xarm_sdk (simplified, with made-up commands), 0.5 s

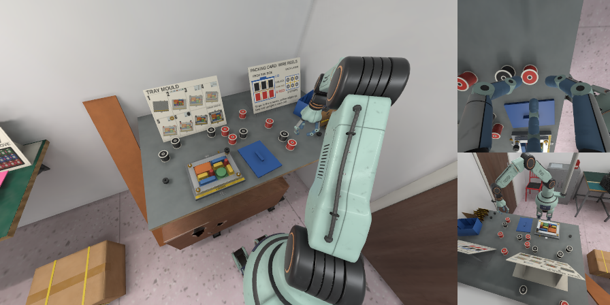R 406 -422 958, -1 0 -100, -84 55 0, 45, tips 0 -30 146, 26 15 146, -26 16 146. Base. Head -25 52. Camera 41 179 1521, 56 -26 -79, -42 -91 0
arm.set_servo_cartesian([406.0, -421.9, 957.7, 179.8, -0.2, -123.1])
arm.set_gripper_position(269)
arm.move_thumb(0.0, -30.4, 146.4)
arm.move_index(26.1, 15.3, 146.5)
arm.move_middle(-26.5, 15.5, 146.4)
base.move(0.0, 0.0, 0.0)
head.move(-24.9, 52.0)

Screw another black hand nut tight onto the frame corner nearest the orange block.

arm.set_servo_cartesian([406.0, -422.1, 957.5, 179.7, -0.2, -123.1])
arm.set_gripper_position(273)
arm.move_thumb(0.0, -30.5, 146.2)
arm.move_index(26.6, 15.9, 146.5)
arm.move_middle(-26.6, 15.5, 146.4)
base.move(0.0, -77.2, 0.0)
head.move(-25.0, 51.9)
